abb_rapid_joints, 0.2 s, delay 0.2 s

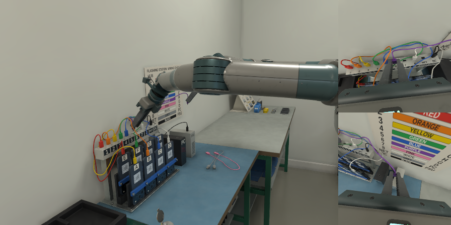R joints 92 34 -81 95 -118 74 -128, 799 -142 342, 63 13 -77, 20 -98 0, 12. L joints 98 29 -104 74 -114 54 -124, 902 217 284, 67 -1 -74, -1 -100 0, 16. Torso joints 703. Base. Camera 223 1080 566, 49 -85 -21, -87 -49 -5
T_ROB_R: MoveAbsJ [92.1,33.7,-81.3,94.8,-118.2,73.8,-128.4], vmax, fine, tool0;
T_ROB_R: g_MoveTo 12.0;
T_ROB_L: MoveAbsJ [98.4,29.5,-104.0,73.9,-114.4,54.0,-124.2], vmax, fine, tool0;
T_ROB_L: g_MoveTo 15.9;
Set_torso [702.9];
Set_base [0.0,0.0,0.0];

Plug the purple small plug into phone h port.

T_ROB_R: MoveAbsJ [92.1,33.8,-81.3,95.0,-118.2,73.9,-128.4], vmax, fine, tool0;
T_ROB_R: g_MoveTo 0.0;
T_ROB_L: MoveAbsJ [98.4,29.2,-103.9,73.6,-114.3,54.0,-124.3], vmax, fine, tool0;
T_ROB_L: g_MoveTo 0.0;
